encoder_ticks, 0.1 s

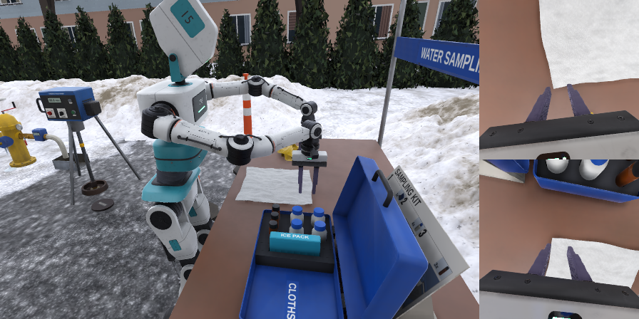R joints 74 13 -72 56 -110 93 -47, 587 -113 66, -1 0 -100, -100 5 1, 42. L joints 95 17 -117 53 110 -73 -60, 603 175 70, -1 0 -100, -100 4 1, 42. Torso joints 391. Base. Camera 480 -1126 667, -15 90 -42, 99 14 -5
2892,2195,1226,2682,793,3105,1510,42,3129,2239,712,2656,3302,1219,1369,42,391,0,0,2048

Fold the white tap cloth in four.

2892,2182,1225,2664,789,3096,1515,42,3117,2230,714,2640,3296,1225,1351,42,391,0,0,2048
